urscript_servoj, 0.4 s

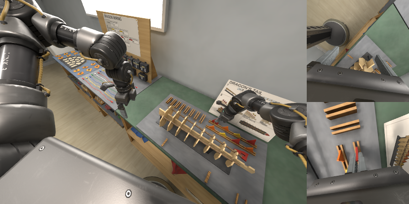R joints 82 15 -129 39 -46 30 -121, 683 -279 68, 6 16 -99, 94 -34 0, 5. L joints 121 40 -114 135 -72 15 101, 401 260 323, 0 0 -100, 99 16 0, 110. Torso joints 885. Base. Camera 125 27 730, 63 23 -74, 34 -94 0
servoj([1.4325, 0.2595, -2.2559, 0.6840, -0.7977, 0.5259, -2.1041]) # right
rq_move(243) # right
servoj([2.1161, 0.7028, -1.9845, 2.3483, -1.2489, 0.2605, 1.7627]) # left
rq_move(0) # left
set_torso([0.885])
set_base([0.000, 0.000, 0.0000])

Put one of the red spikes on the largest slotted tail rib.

servoj([1.6246, 0.3444, -2.1641, 0.9933, -0.9325, 0.4225, -2.0137]) # right
rq_move(255) # right
servoj([2.1160, 0.7047, -1.9851, 2.3476, -1.2492, 0.2603, 1.7602]) # left
set_base([0.000, 0.000, -0.0001])
